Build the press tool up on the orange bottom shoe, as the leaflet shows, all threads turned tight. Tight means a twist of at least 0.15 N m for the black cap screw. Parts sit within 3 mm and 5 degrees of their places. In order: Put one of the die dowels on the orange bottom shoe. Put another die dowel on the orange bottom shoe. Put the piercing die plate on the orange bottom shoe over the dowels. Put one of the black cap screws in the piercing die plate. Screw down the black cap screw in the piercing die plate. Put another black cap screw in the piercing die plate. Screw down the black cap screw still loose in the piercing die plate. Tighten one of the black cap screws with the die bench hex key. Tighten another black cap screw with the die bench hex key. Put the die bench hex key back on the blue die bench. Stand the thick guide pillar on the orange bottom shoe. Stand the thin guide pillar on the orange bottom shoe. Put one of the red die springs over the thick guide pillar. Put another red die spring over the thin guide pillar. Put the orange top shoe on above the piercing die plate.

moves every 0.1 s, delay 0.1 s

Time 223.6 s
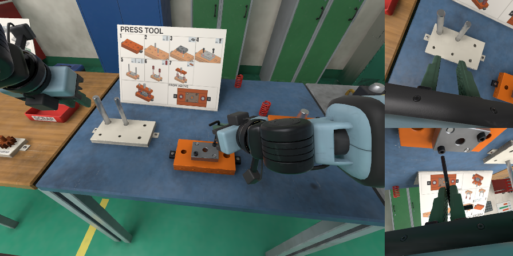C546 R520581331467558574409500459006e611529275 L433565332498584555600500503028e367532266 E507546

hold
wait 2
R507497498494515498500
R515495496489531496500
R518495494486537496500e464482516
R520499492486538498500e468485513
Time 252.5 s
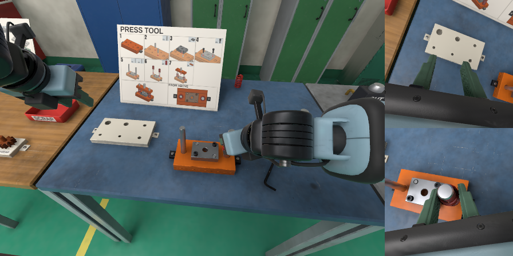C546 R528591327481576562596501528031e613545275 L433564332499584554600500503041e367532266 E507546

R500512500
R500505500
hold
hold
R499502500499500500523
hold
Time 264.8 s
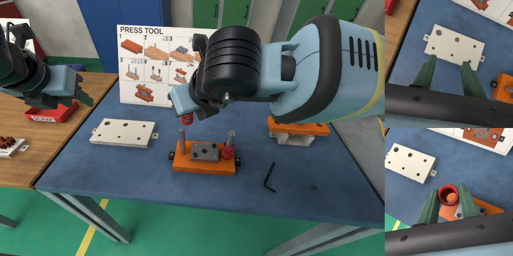C546 R499565332470577557588500547031e590533286 L433564332499584554600500503041e367532266 E507546

R495501496500499501500
hold
hold
R500505501
R500510501500499499500
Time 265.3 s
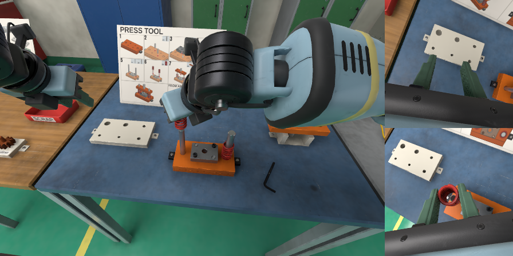C546 R494566329468576556587501549031e588533287 L433565332499584554600500503041e367532266 E507546

R501513501
R501514501500500500500
R500522500
R499531499
R499536499
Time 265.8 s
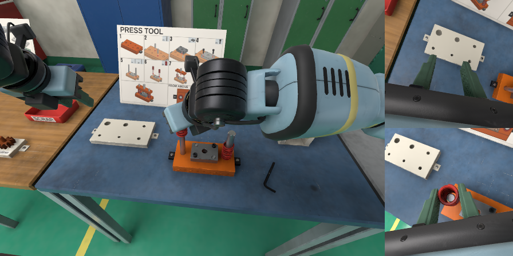C546 R495576329468577556587500550031e588537287 L433565332499584554600500503041e367532266 E507546

R500536500e501518500
R500534500
R500530500
R499522499
R500512499
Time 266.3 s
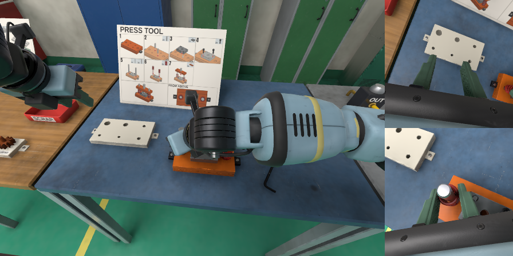C546 R494594329468577556587500550031e588548287 L433564332499584554600500503041e367532266 E507546

R500504500
hold
R500501500
hold
R500501500500500500523
hold
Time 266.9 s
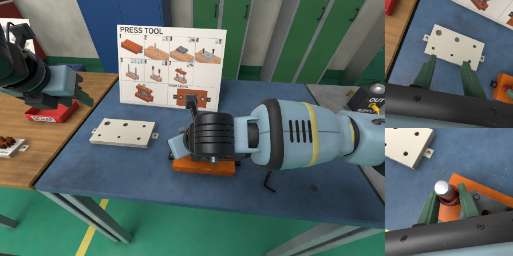C546 R494596329468576556587500550032e588550287 L433564332499584554600500503041e367532266 E507546

hold
hold
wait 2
R500484500
R500467500e501479501
R501459500e500473501
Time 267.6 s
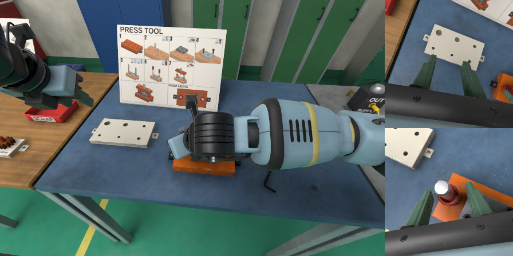C546 R494593329468576556587500550054e588549287 L433564332499584554600500503041e367532266 E507546

R503462499499501500500e501477500
R515468494496505498500e507477497
R530473490493509496494
R544482495491512496500
R553491504490513496500
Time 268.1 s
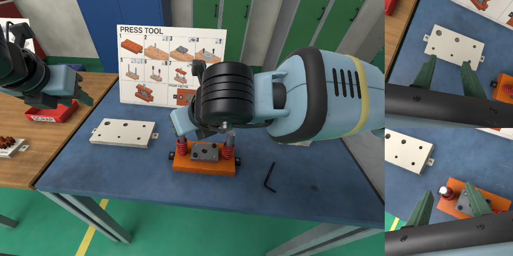C546 R501574327474580554590500544052e591536286 L433564332499584554600500503041e367532266 E507546

R556496510489513496500
R557499513489513496500
R556500514489513497500e524495486
R555501515489513497500
R554502516489513498500
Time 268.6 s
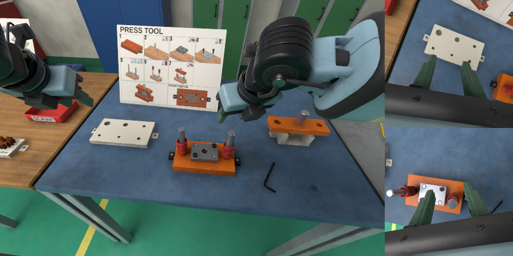C546 R530572331490591541598501521048e606533279 L433564332499584554600500503041e367532266 E507546

R554504516489513498500
R554505516489513499500
R553505516490513499500
R552505517490513500500
R552506518490513500500
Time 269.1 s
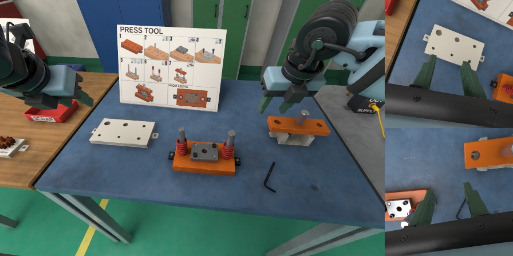C546 R556573338499597525600501500048e613534274 L433564332499584554600500503041e367532266 E507546

R550508518489512501500
R548509517490512501500
R541510515491511501500
R532510511494509501500
R517507506497505501500
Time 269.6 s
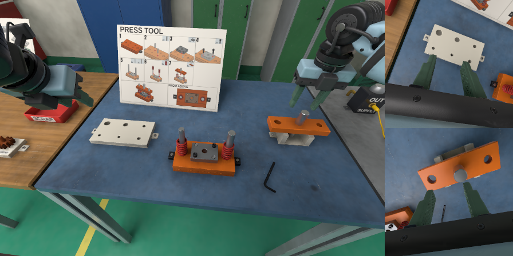C546 R585578348500600503597501475048e612535275 L433564332499584554600500503041e367532266 E507546

hold
R500500501
hold
R500501500
R500508499500500499500
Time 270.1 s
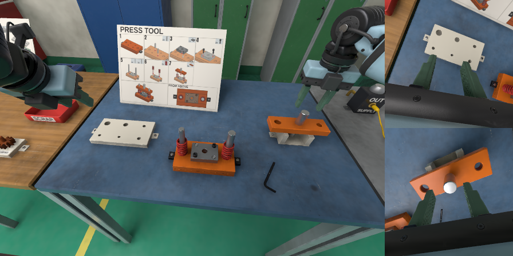C546 R590580350499600501595501470048e611536276 L433564332499584554600500503041e367532266 E507546

R501517498499501499500
R501522499
R501524499500501500500
R500524500
R500522500
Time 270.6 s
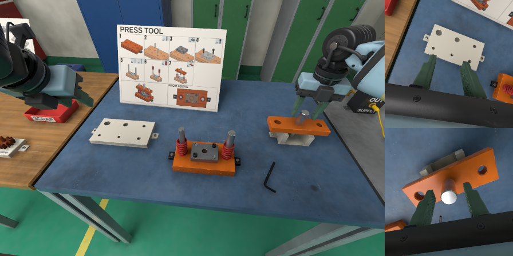C546 R590590349500600500595500469048e612540276 L433564332499584554600500503041e367532266 E507546

R499513500
hold
hold
R500500500500500500460
R500500500500500500460
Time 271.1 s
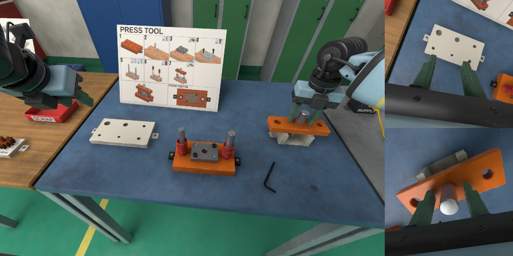C546 R590594349500600500595500469047e612543275 L433564332499584554600500503041e367532266 E507546

R500500500500500500460
hold
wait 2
R500490500
R499480500500497500500e499487501
R494467500500484500500
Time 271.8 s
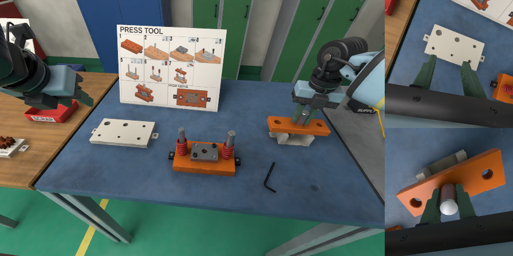C546 R590594349500600500595500469025e612543275 L433564332499584554600500503041e367532266 E507546

R488459498500470500500
R478461498501463500500
R472469497501462500500
R467477495500461500500
R464480494499461500500
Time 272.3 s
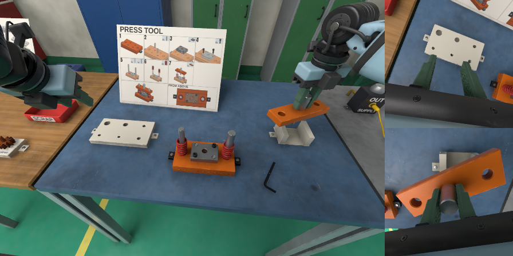C546 R582577348500600500598500521025e609534277 L433564332499584554600500503041e367532266 E507546

R463483493500462500500
R462485493500462500500
R462487493500462500500
R462489493500462500500
R461490492500462500500
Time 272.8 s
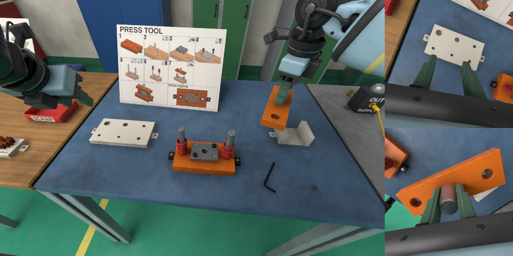C546 R562569345500600500559500581025e601531281 L433564332499584554600500503041e367532266 E507546

R461491491500462500500
R461492490500462500500
R462494490500462500500
R462495490500463500500
R462496489500462501500
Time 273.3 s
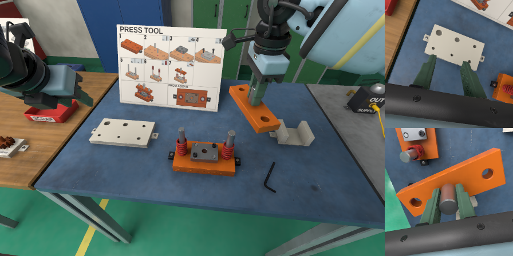C546 R541566340500600501490499600025e591530285 L433564332499584554600500503041e367532266 E507546

R462497487500462501500
R463497486500462500500e481497504
R464498484500462500500e479497505
R466500481500462500500e482499504
R472503477500465500500e488502503
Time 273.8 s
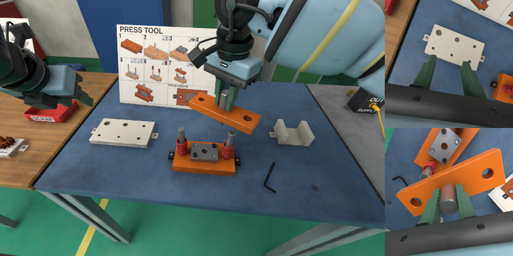C546 R521566333499600501427499568025e581529288 L433564332499584554600500503041e367532266 E507546

R480503477500470500500e496504501
R489501485500482501500e498503501
hold
R500497500500500500500
hold
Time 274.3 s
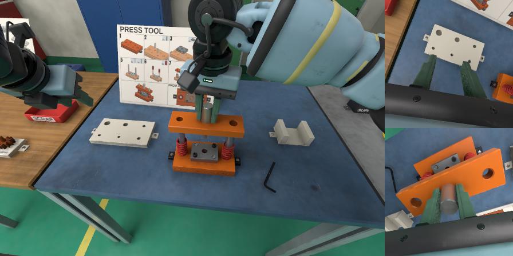C546 R511568325499600501405499531025e578531289 L433564332499584554600500503041e367532266 E507546

R501498500
R501503499500500500500
R502508499499499499500
R501509499
R500505500500500500500
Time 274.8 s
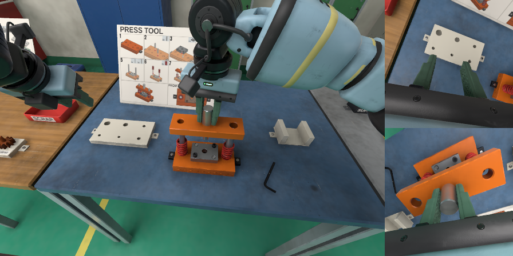C546 R512571325500600500405500530025e578532289 L433564332499584554600500503041e367532266 E507546

R500502499
hold
hold
hold
R500505500
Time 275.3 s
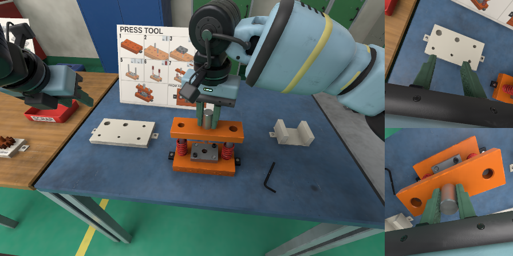C546 R512573325500600500405500530025e578534289 L433564332499584554600500503041e367532266 E507546

R500514500
R500518499
R500516499
R500511499
R500506499
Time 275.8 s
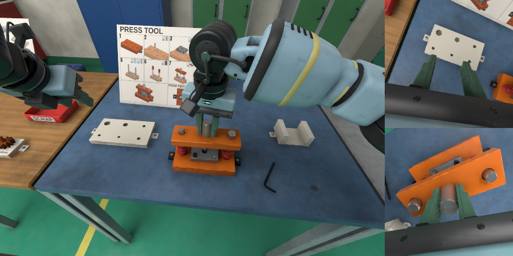C546 R512582325500600500405500530025e579538289 L433564332499584554600500503041e367532266 E507546

R500502500
hold
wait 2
R500501499500500500524
hold
hold
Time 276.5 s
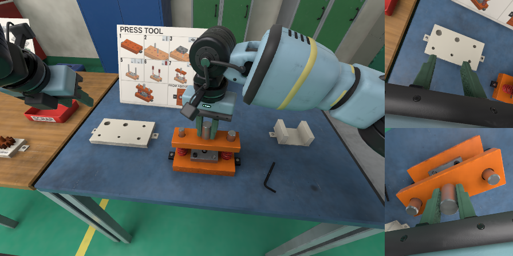C546 R512583325500600500405500530030e579539290 L433564332499584554600500503041e367532266 E507546

hold
hold
hold
R500482500
R500464501
R502456500
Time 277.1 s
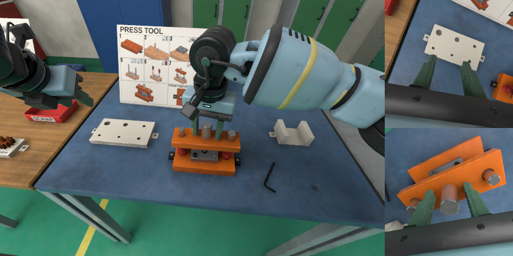C546 R512581325500600500405500531049e579538289 L433564332499584554600500503041e367532266 E507546

R507460498e504470495
R521469493e519470491
R536478487e534480488
R545489484e544485482
R548496483e545489480
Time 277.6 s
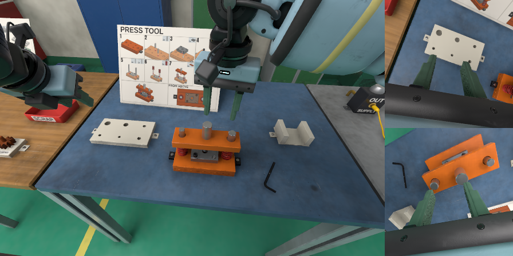C546 R521563322500600500405500530049e587525286 L433565333499584554600500503041e367532266 E507546

R549498482e545497478
R545497483
R528499490
R509499497
R500500500499500499500
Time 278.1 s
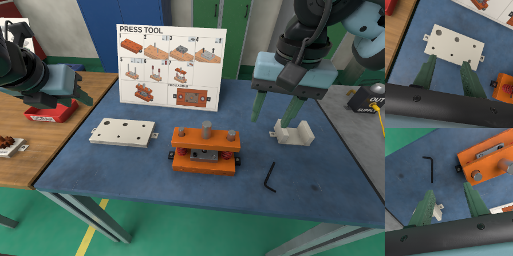C546 R543560314499600501405499530049e608522275 L433564332499584554600500503041e367532266 E507546

hold
hold
hold
hold
hold
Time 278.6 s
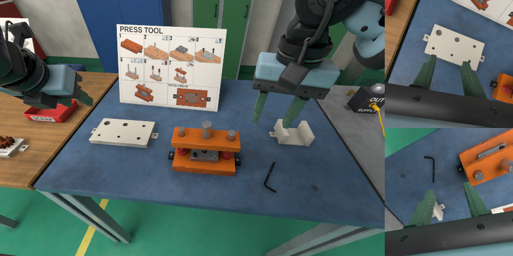C546 R543560313500600500405500530049e608522275 L433564332499584554600500503041e367532266 E507546

hold
hold
hold
hold
hold
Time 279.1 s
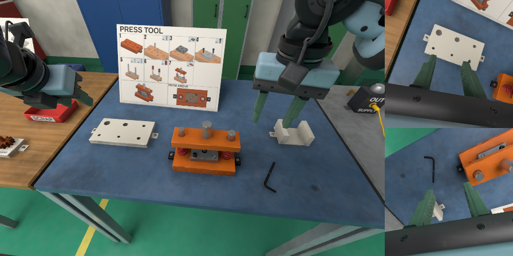C546 R543560313500600500405500530049e608522275 L433564332499584554600500503041e367532266 E507546

hold
hold
hold
hold
hold
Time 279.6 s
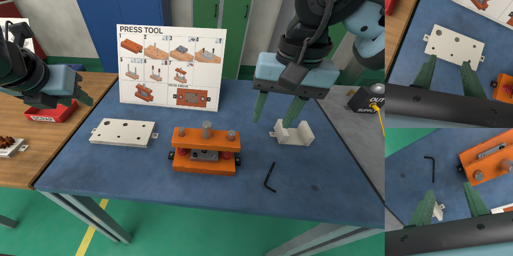C546 R543560313500600500405500530049e608522275 L433564332499584554600500503041e367532266 E507546

done
